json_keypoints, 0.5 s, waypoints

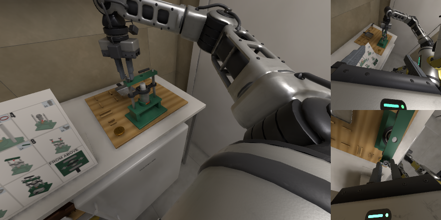R 506 -226 254, -1 0 -100, -79 -61 0, 24. L 357 215 558, 25 -83 -49, -96 -29 0, 110. Base. Head -42 43. Camera 102 -55 466, 54 -49 -68, -67 -74 0
{"right": {"points": [506.4, -226.6, 374.1, 523.2, -212.8, 254.1, 488.3, -239.6, 254.2]}, "left": {"points": [326.0, 315.0, 616.9, 294.5, 196.1, 557.8, 418.7, 234.4, 557.5]}, "base": [0.0, 0.0, 0.000], "head": [-0.732, 0.750]}

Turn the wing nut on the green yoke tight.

{"right": {"points": [506.5, -228.1, 374.2, 534.0, -207.6, 254.1, 477.7, -247.6, 254.2]}, "left": {"points": [325.7, 314.5, 617.2, 294.2, 195.7, 558.0, 418.4, 233.9, 557.7]}}
